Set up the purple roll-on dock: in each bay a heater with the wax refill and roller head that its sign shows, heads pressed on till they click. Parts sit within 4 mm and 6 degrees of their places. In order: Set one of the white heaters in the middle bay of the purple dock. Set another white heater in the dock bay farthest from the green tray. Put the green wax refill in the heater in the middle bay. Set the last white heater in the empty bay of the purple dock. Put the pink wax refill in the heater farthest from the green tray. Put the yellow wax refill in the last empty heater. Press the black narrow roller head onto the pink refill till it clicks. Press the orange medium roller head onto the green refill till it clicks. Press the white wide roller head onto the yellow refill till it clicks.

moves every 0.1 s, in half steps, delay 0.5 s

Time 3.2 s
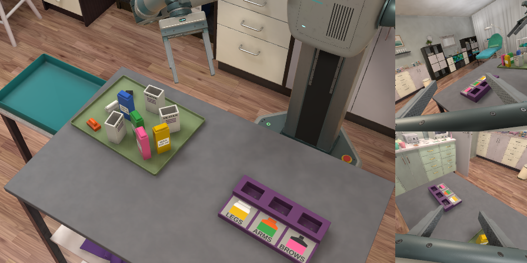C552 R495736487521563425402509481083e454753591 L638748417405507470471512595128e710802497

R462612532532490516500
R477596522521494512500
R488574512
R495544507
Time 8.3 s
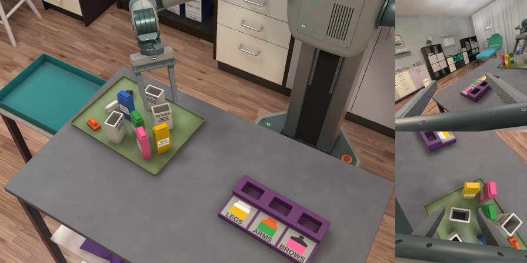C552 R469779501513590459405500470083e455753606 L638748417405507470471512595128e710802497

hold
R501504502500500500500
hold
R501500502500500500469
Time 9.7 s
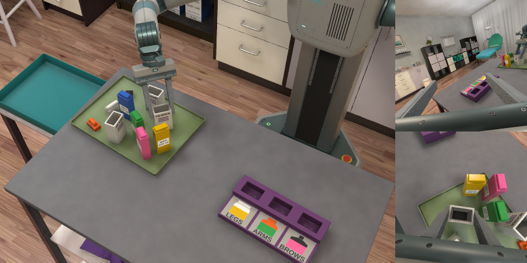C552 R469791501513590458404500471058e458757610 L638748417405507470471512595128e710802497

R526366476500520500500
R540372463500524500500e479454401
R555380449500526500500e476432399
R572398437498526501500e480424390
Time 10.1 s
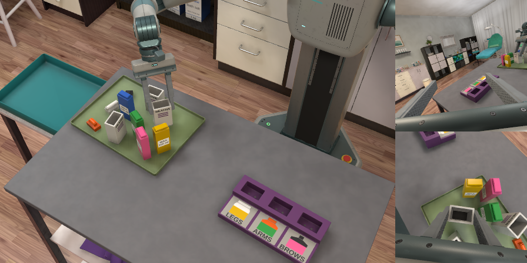C552 R469783501512590458404500471058e456755608 L638748417405507470471512595128e710802497

R582418427498528501500e489422381
R593442417498528501500e499426374
R599462410500528500500e506430370
R602480408499526498500e517432370
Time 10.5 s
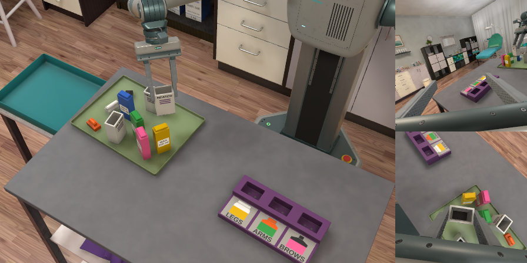C552 R473763497508590458402500482058e453749597 L638748417405507470471512595128e710802497

R604494408497528499500e529446366
R604506408497528499500e537448369
R602516408498528501500e547464367
R603522410498528501500e555464369
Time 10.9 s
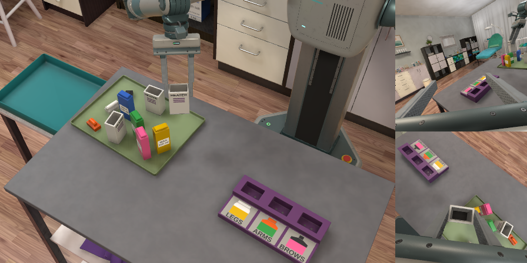C552 R486751485501590457400499497058e451737578 L638748417405507470471512595128e710802497

R601528411500528500500e561470373
R601532411498528501500e571478375
R600536412500528500500e579476378
R600536412498526501500e584474384
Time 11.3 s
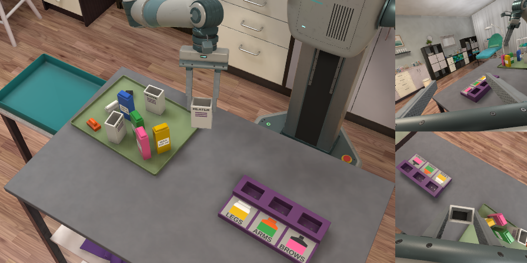C552 R503751469494590457401500513058e454728557 L638748417405507470471512595128e711802497

R600538412497526499500e591484390
R598540413497528499500
R599542415497528499500
R597548416498528501500
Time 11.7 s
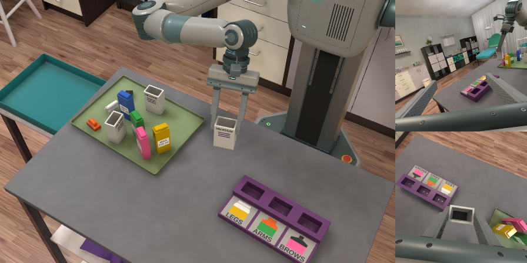C552 R519756455487590459404499528058e464722536 L638748416405507470471512595128e710802497

R597550416498526501500
R590556423500520500500
R581558432499516498500
R560558449
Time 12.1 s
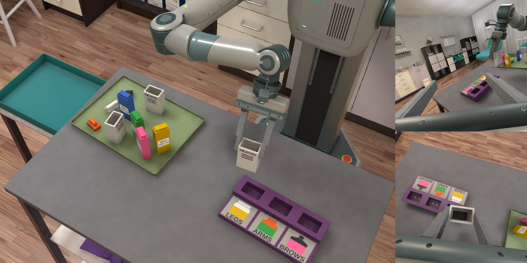C552 R535762440481590461409499542058e479719518 L638748416405507470471512595128e710802497

R542552467
R521534483
hold
hold
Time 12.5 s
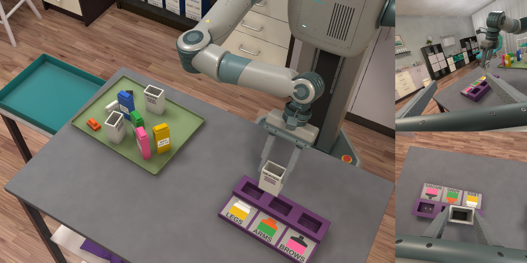C552 R552772425475590465417499555058e501723500 L638748416405507470471512595128e710802497

hold
hold
hold
hold
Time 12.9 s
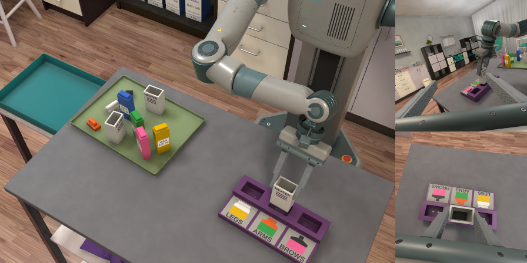C552 R557779421475590465418499557058e507727498 L638748416405507470471512595128e710802497

hold
R497498504
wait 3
R496502502
R496506502498502501500
R496514502
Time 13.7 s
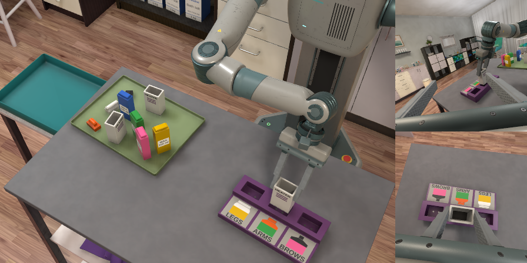C552 R557779421475590465418500557058e508728498 L638748416405507470471512595128e710802497

R498518501
R499530503
R499538503
R499538503
R499528503
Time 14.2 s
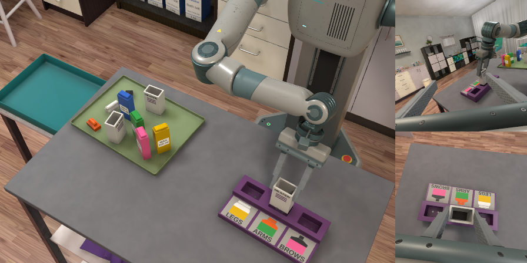C552 R556780421475590465418500557058e507728498 L638748417405507470471512595128e710802497

R499516503
hold
hold
hold
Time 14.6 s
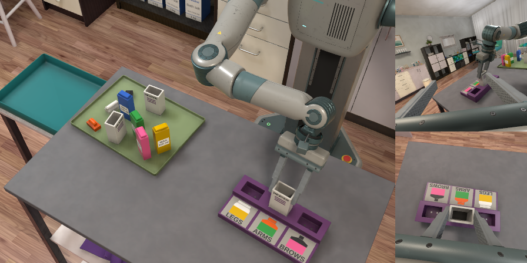C552 R556785421475590464418500558058e508732498 L638748416405507470471512595128e710802497

R499500503500500500513
hold
hold
hold
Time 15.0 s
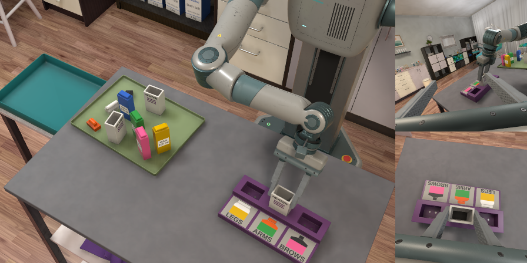C552 R556788420475590464418500558058e508733499 L638748417405507470471512595128e710802497

R500484504
R500464504
R500432504
R496404506
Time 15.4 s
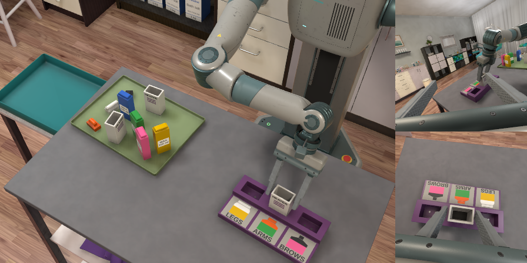C552 R556789420475590464418500558071e508733499 L638748417405507470471512595128e710802497

R483388519500498500500
R459392544e451424519
R435410572e420422541
R417432591500496500500e400440559
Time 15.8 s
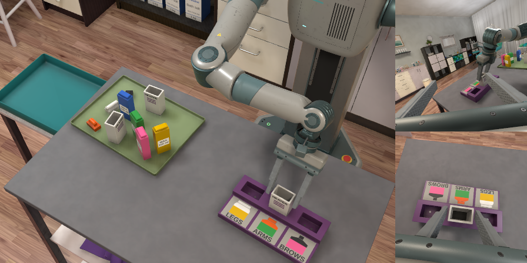C552 R556786421475590464418500558071e507732498 L638748416405507470471512595128e710802497

R407452602500496500503e391442577
R401468608e386450590
R400480610502496499500e391460597
R398486611502496499500
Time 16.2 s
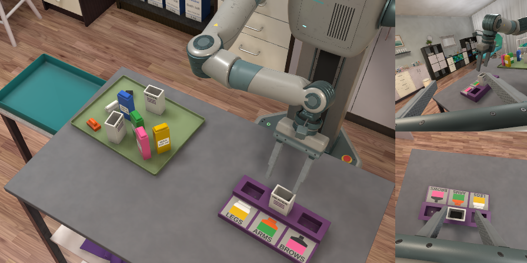C552 R553770424475590464418500557071e504723499 L638748416405507471471512595128e710802497

R398492611502496499503
R398498611502496499500
R399500613503496501500
R399502613503496501500
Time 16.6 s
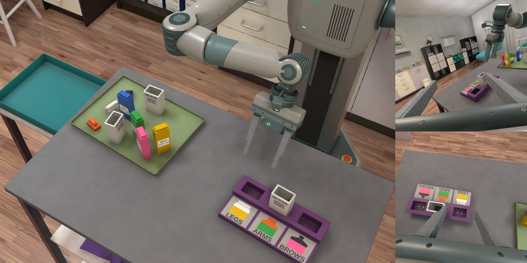C552 R538762439476589463417500555074e487713510 L638748417405507471471512595128e711803496

R398504611501496502503e423504639
R400506610500496500500
R400506610500496500500
R400506610502496499500
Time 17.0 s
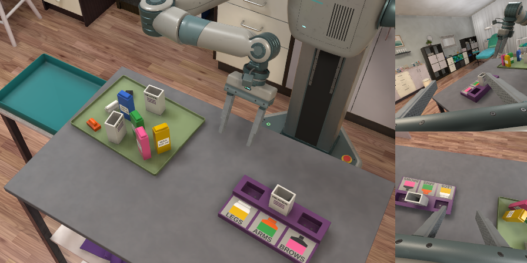C552 R522761456477590462415500553077e470711527 L638748417405507471471512595128e710802497

R398508611502496499500
R400510610500496500500
R400512610500494500503e479510681
R402514609e490508678
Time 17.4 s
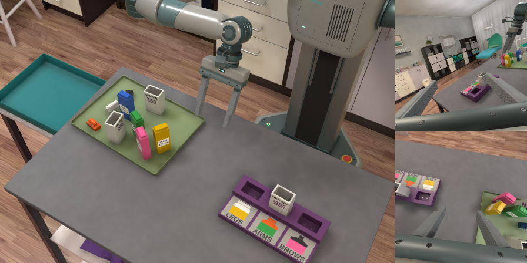C552 R506761473477590462414500551080e457712549 L638748417405507471472512595128e711802497

R402516609501496502500e502504679
R402520609501496502500
R405526606
R410532599500496500500
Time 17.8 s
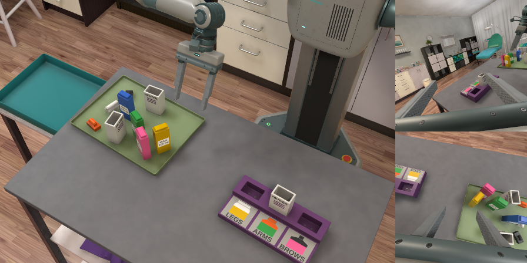C552 R490763490479590461413500549083e449714576 L638748417405507471472512595128e711803496

R425536583
R444542563
R465536539
hold
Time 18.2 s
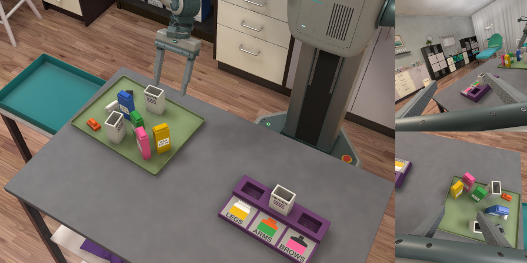C552 R472767509480590461411500546083e449716612 L638748417405507471471512595128e710802497

R495510509
hold
hold
R501498502
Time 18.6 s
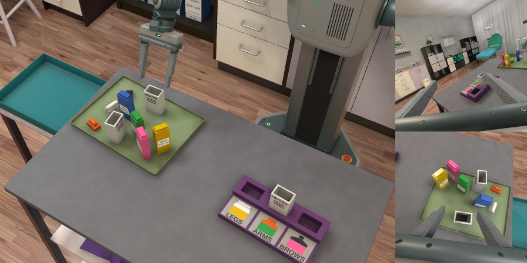C552 R461773520480590460411500545083e454717629 L638748417405507470471512595128e710802497

hold
hold
hold
R502498499
hold
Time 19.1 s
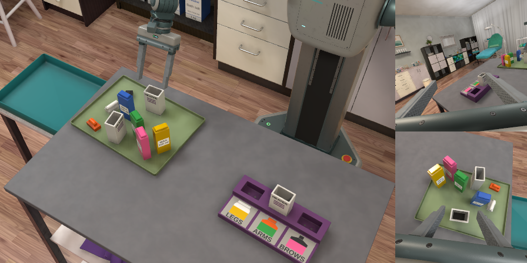C552 R460774521480590461411500545083e454717630 L638748417405507470471512595128e710802497

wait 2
R503516501
R503534501
R503558501500502500500
R503572501
R501572502
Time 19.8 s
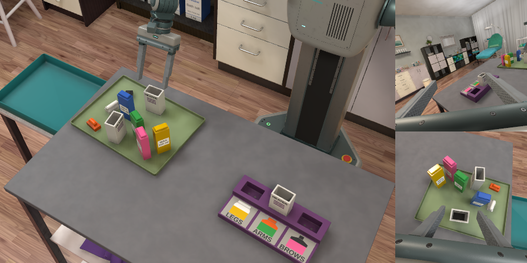C552 R461774521480590461411500545083e454717630 L638748417405507470471512595128e710802497

R502562504
R502542504
R502526504
hold
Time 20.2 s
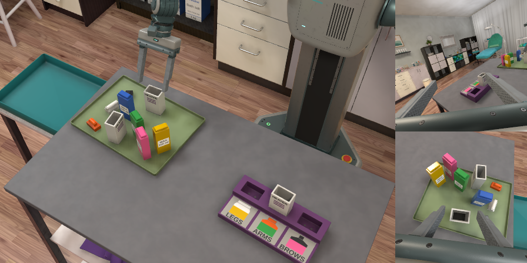C552 R461779521480590461411500545083e454718630 L638748417405507470471512595128e710802497

hold
hold
R503498501500500500469
hold
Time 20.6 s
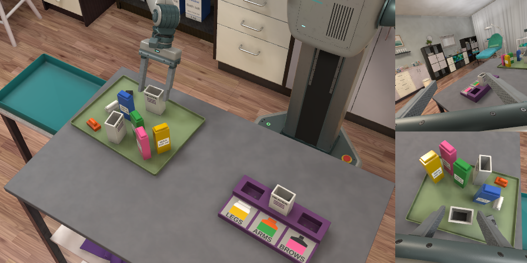C552 R461789521480590461411500546083e454720629 L638748417405507470471512595128e710802497

hold
hold
hold
hold
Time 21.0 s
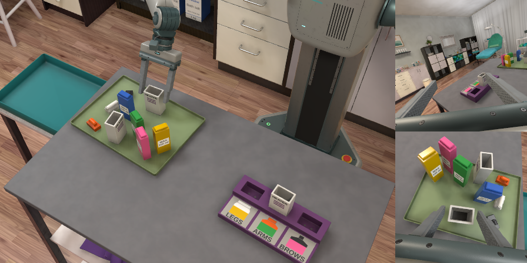C552 R461791521480590461411500546083e454721629 L638748417405507470471512595128e710802497

R502476499
R506452495
R524428477
R547418455e478486435
R570420433500502500500
R584430417
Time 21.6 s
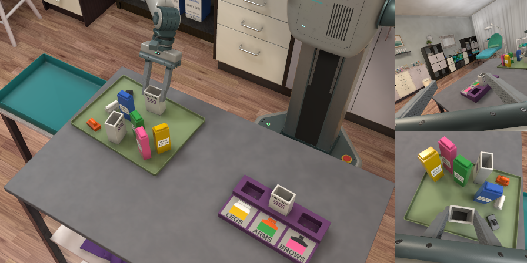C552 R461791521480590461411500546058e454721629 L638748417405507470471512595128e710802497

R595440407500504500500
R600450403
R603456400498504501500e490488318 Le499500498
R604462399498504501500e504484314
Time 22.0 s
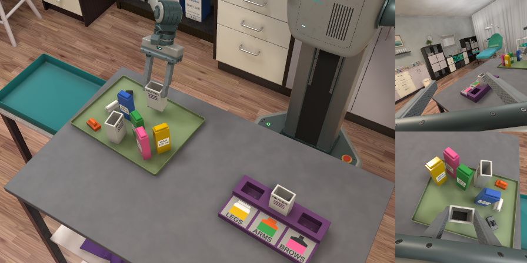C552 R465781517480590461411500546058e451719621 L638748417405507470471512595128e710802497

R604466399e514482318
R604468399500504500500e527484316
R604470399e539484323
R606472398498504501500e552480326
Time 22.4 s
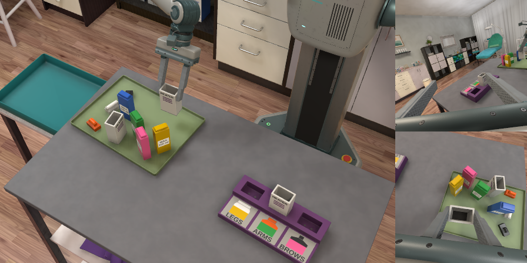C552 R478773504479590462412500547058e448719602 L638748417405507470471512595128e710802497

R606474398
R606476398498504501500
R605476400
R604478399
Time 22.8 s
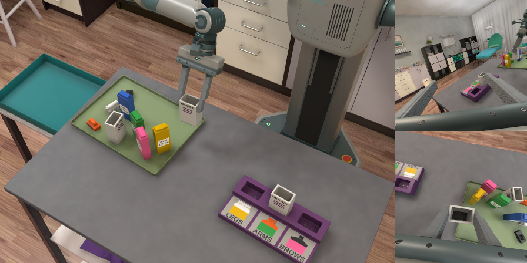C552 R494767488478590462413500549058e449716573 L638748417405507470471512595128e710802497

R604478399497502499500
R604480399497504499500e595480379
R605480400
R605482400498504501500
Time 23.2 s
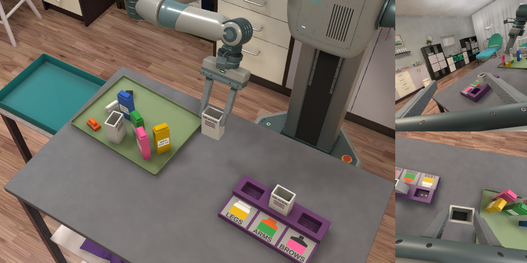C552 R511764471477590462414499551058e458713546 L638748417405507470471512595128e711803496

R604482399497504499500
R604484399
R604486399497504499500
R604488399
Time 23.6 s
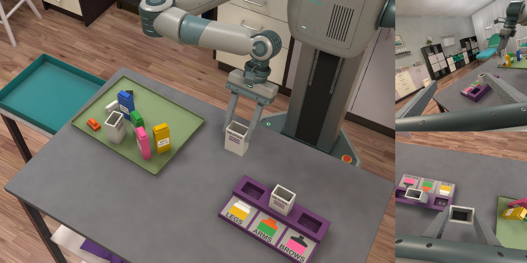C552 R529760452476590463415500553058e476710520 L638748416405507470471512595128e710802497

R604490399498504501500
R603494400
R600502403
R590510410
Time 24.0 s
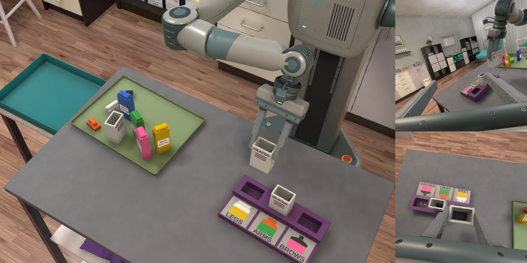C552 R544758438476590464416500555058e490708508 L638748416405507470471512595128e710802497

R570520429497500499500
R549526450
R526520472497500499500
hold
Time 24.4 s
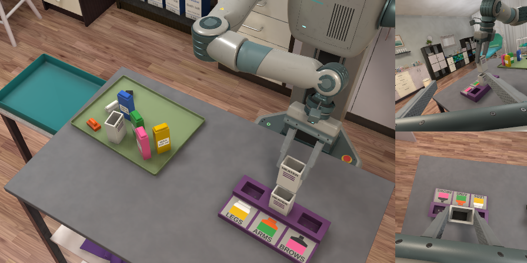C552 R561757421475590464418499557058e510706496 L638748416405507470471512595128e710802497

hold
hold
hold
R500498504
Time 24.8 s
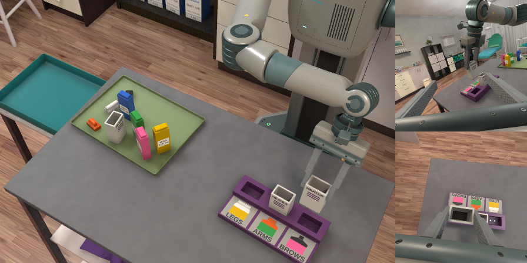C552 R574760409475590464418499557058e528707490 L638748416405507470471512595128e710802497

hold
R500508504
R500528504
R500554504
R498578505
R498586505
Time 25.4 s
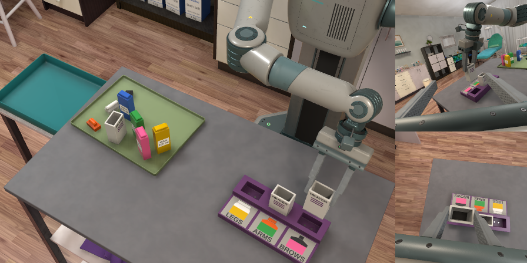C552 R576762407475590464418500557058e530708489 L638748416405507470471512595128e710802497

R498578505
R500560504
R500542504
R500536504
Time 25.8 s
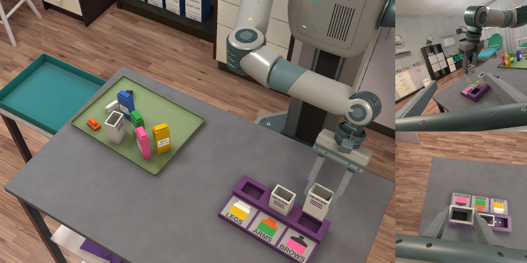C552 R576767407475590464418500557058e530713489 L638748417405507470471512595128e710802497

R500538504
R499540503
R499534503
R501522502
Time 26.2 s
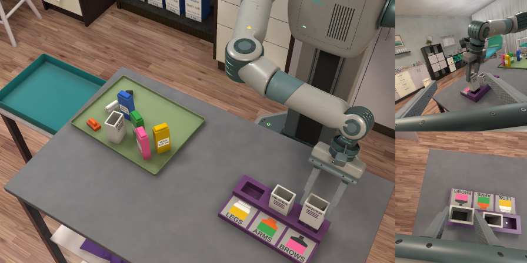C552 R575779407475590464418500557058e529718489 L638748416405507470471512595128e710802497

hold
hold
hold
R500500504500500500513
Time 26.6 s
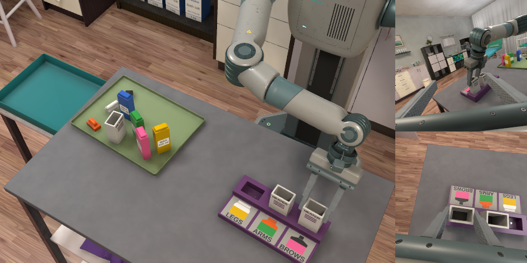C552 R575785407475590464418500557058e529722489 L638748417405507470471512595128e710802497

hold
hold
R499498503
R499484503
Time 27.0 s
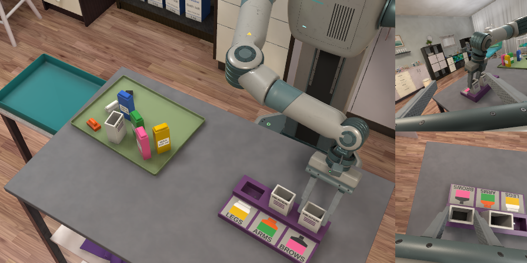C552 R575788407475590464418500557058e530724489 L638748417405507470471512595128e710802497

R499464503
R497432504
R494402505
R476388518500496500500
R447392537500490500500
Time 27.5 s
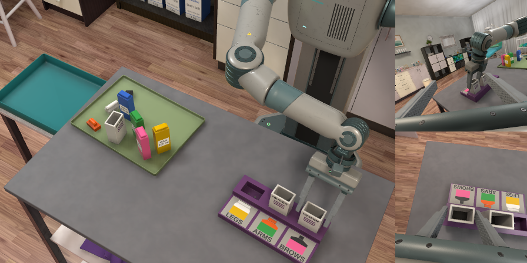C552 R576789407475590464418500557071e530724489 L638748416405507470471512595128e710802497

R418412555500484500500
R396434570500476500500
R386454577500470500496
R383470583502466499500
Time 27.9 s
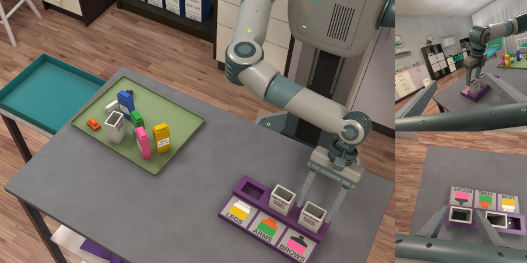C552 R575781407475590464418500557071e529719489 L638748416405507470471512595128e710802497

R381480584502466499497
R379486585502464499500
R379492585500464500497
R379494585500464500500
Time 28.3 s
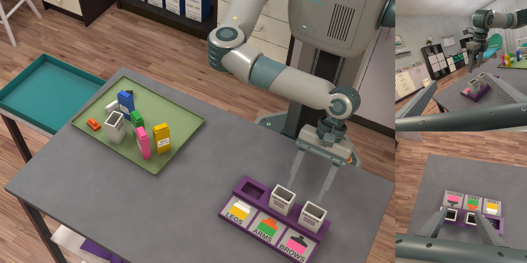C552 R565766414477589461414500551071e514711494 L638748417405507471472512595128e710802497

R379498585500466500497
R380500587500466500500
R379500585500466500497
R382502586500464500500e411514643
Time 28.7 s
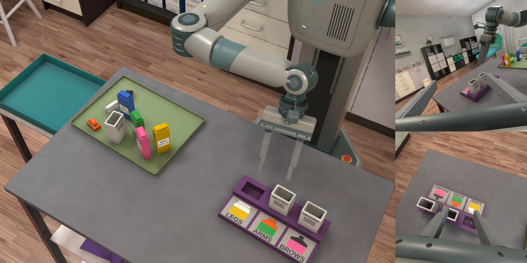C552 R544761428486589458405500531061e485710512 L638748417405507471471512595128e710802497

R381504584500464500500e423512644
R382504586500464500500e432512644
R380506587500464500495e444516642
R380506587500464500500e455516637
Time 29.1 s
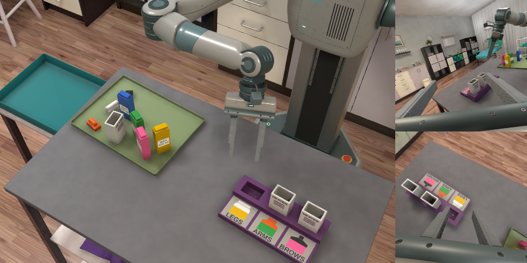C552 R524761441495589455401500512055e466713533 L638748417405507471471512595128e710802497

R379508585500466500500e463514635
R379510585500466500500
R381510584500464500500
R382512586500464500500
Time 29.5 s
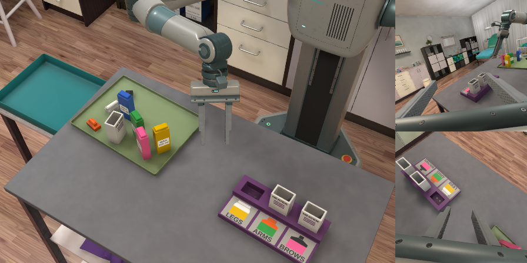C552 R508762452502589455400500495055e456715550 L638748417405507471471512595128e710802497

R382516586498464501500
R382520586498466501500
R384524582498470501500
R390532580500476500500
